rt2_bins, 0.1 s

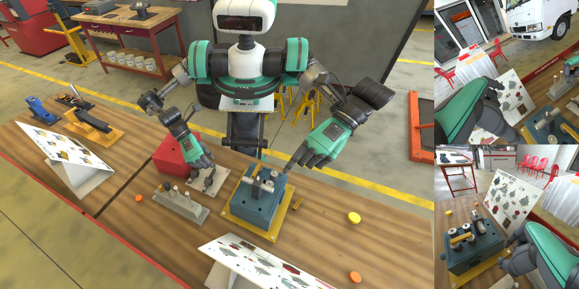R 477 -86 1039, -18 50 -85, 94 34 0, 11, tips 15 28 124, 15 66 126, 7 44 74, -10 40 66, -22 39 59. L 562 180 1191, -3 -35 -94, -83 53 -18, 72, tips 15 12 123, 15 -105 124, 7 -44 74, -10 -40 66, -21 -39 60. Base. Camera 938 73 1647, -66 -19 -73, -17 98 -10

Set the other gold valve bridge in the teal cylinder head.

0 128 128 128 128 128 128 226 128 128 128 128 128 128 128 128 128 128 128 128 128 128 128 125 134 111 138 118 107 64 128 128 128 128 128 128 128 128 128 128 128 128 128 128 128 128 128 128
